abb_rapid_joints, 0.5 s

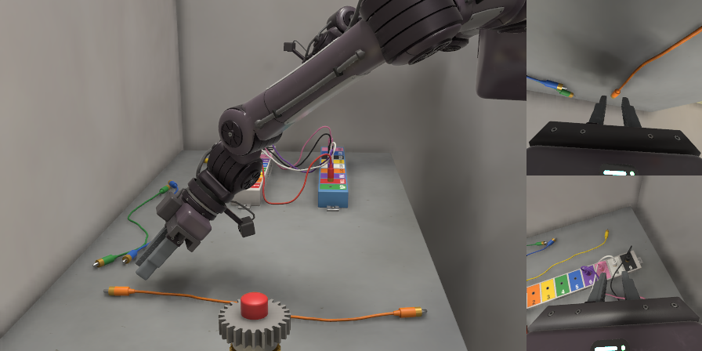R joints 63 46 -64 93 -59 -38 111, 647 -198 152, 61 5 -79, 9 -100 1, 27. L joints 77 77 -110 92 -26 -38 -48, 538 539 44, 54 44 -72, -63 77 -1, 27. Torso joints 792. Base. Camera -12 1230 437, 43 -86 -28, -90 -44 -1
T_ROB_R: MoveAbsJ [63.2,46.3,-64.4,93.2,-59.3,-37.8,110.6], vmax, fine, tool0;
T_ROB_R: g_MoveTo 26.8;
T_ROB_L: MoveAbsJ [77.0,77.2,-110.3,92.4,-25.7,-37.6,-47.8], vmax, fine, tool0;
T_ROB_L: g_MoveTo 26.8;
Set_torso [791.6];
Set_base [0.0,0.0,0.0];

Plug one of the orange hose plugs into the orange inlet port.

T_ROB_L: MoveAbsJ [75.2,72.9,-110.6,84.6,-23.5,-34.2,-48.8], vmax, fine, tool0;
Set_base [0.2,-0.1,0.0];
